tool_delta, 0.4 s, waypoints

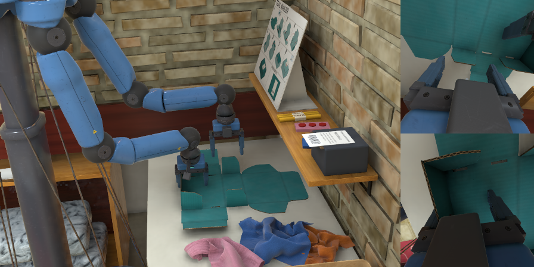R -83 927 1632, -1 94 35, 100 0 4, 85. L 49 852 1710, 0 100 0, -100 0 -4, 94. Base. Camera 946, -2 41 91, 100 6 0

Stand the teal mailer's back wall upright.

R495500510503500501498 L501496543500500501500 B500500500
